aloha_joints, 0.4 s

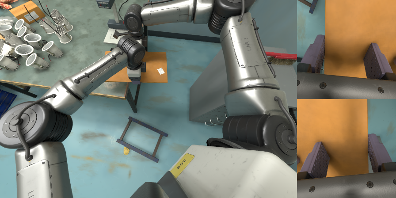R joints 103 46 -112 90 105 -78 -7, 566 -287 894, -7 6 -100, 73 -68 -9, 65. L joints 90 -10 -92 76 87 -84 134, 466 -195 893, 6 -6 -100, 73 -68 9, 65. Torso joints 222. Base. Camera 202 -37 1345, 27 -24 -93, -67 -75 0
[1.567, -0.177, -1.609, 1.332, 1.516, -1.471, 2.332, 0.69, 1.796, 0.805, -1.956, 1.567, 1.826, -1.364, -0.124, 0.69, 0.222, 0.000, 0.000, 0.000]

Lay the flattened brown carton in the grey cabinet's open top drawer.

[1.568, -0.177, -1.609, 1.326, 1.507, -1.460, 2.331, 0.68, 1.793, 0.804, -1.952, 1.572, 1.841, -1.367, -0.125, 0.68, 0.222, 0.007, -0.008, -0.165]
